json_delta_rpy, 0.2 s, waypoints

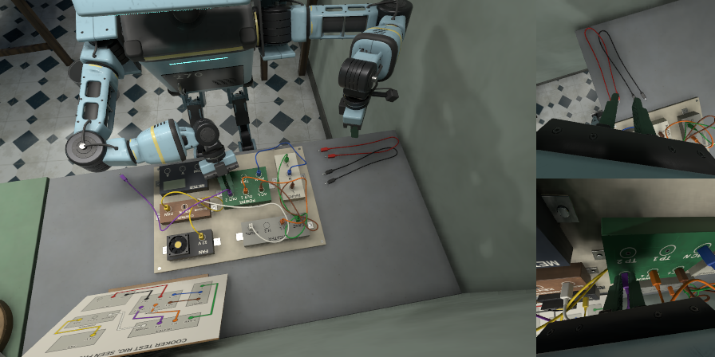R 478 25 62, 61 16 -78, -25 97 0, 11. L 410 432 216, 12 23 -96, 87 -49 -1, 25. Base. Camera 838 93 932, -40 7 -91, 16 99 0

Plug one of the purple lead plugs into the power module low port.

{"right": {"position": {"x": 0.1, "y": 0.1, "z": -0.9}, "rotation": {"roll": -0.2, "pitch": 0.5, "yaw": 0.0}, "grip": 0.00}, "left": {"position": {"x": 0.1, "y": 0.0, "z": 0.5}}, "base": {"forward": -0.1, "left": 0.0, "turn_left": 0.0}}
